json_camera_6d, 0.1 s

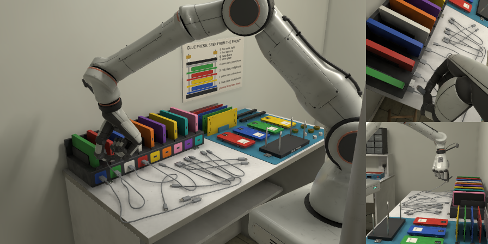R -235 125 1065, -42 89 18, 72 21 66, 0, tips 22 57 155, 26 73 158, 10 64 88, -15 62 79, -31 60 72. Base. Camera 572, -2 -94 -34
{"arm": {"position": [-0.235, 0.125, 1.065], "rotation": [-0.551, -0.403, 0.731, 0.722, 0.209, 0.660], "gripper": 0.000, "thumb": [0.022, 0.057, 0.155], "index": [0.026, 0.073, 0.158], "middle": [0.010, 0.064, 0.088], "ring": [-0.015, 0.062, 0.079], "little": [-0.031, 0.060, 0.072]}, "base": [0.000, 0.000, 0.000]}

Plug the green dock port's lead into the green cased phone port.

{"arm": {"position": [-0.233, 0.122, 1.063], "rotation": [-0.545, -0.407, 0.733, 0.730, 0.199, 0.653], "gripper": 0.000, "thumb": [0.026, 0.068, 0.149], "index": [0.029, 0.061, 0.150], "middle": [0.010, 0.064, 0.088], "ring": [-0.015, 0.062, 0.078], "little": [-0.031, 0.059, 0.072]}, "base": [0.000, 0.000, 0.000]}
